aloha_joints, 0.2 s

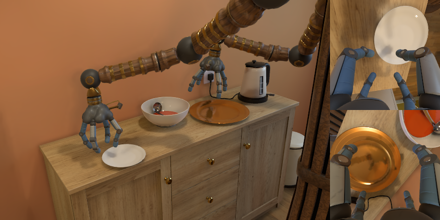R joints 52 36 -78 103 41 -98 56, 650 -174 942, 8 14 -99, 94 -34 3, 195, tips 0 -110 179, 109 0 179, 0 109 179, -109 0 179. L joints -16 57 89 70 -67 -83 -17, 663 500 865, -16 3 -99, -77 -62 11, 90, tips 0 55 179, 54 0 179, 0 -55 179, -55 0 179. Torso joints 511. Camera -401 1090 1526, 68 -61 -40, -68 -73 -3
[-0.286, 0.990, 1.560, 1.220, -1.166, -1.452, -0.289, 0.46, 0.000, 0.055, 0.179, 0.054, 0.000, 0.179, 0.000, -0.055, 0.179, -0.055, 0.000, 0.179, 0.910, 0.636, -1.366, 1.791, 0.718, -1.715, 0.984, 1.00, 0.000, -0.110, 0.179, 0.109, 0.000, 0.179, 0.000, 0.109, 0.179, -0.109, 0.000, 0.179, 0.511]

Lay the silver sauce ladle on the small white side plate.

[-0.395, 0.983, 1.571, 1.371, -1.148, -1.460, -0.334, 0.46, 0.000, 0.055, 0.179, 0.055, 0.000, 0.179, 0.000, -0.055, 0.179, -0.055, 0.000, 0.179, 0.912, 0.636, -1.366, 1.793, 0.718, -1.716, 0.984, 1.00, 0.000, -0.110, 0.179, 0.109, 0.000, 0.179, 0.000, 0.109, 0.179, -0.109, 0.000, 0.179, 0.510]
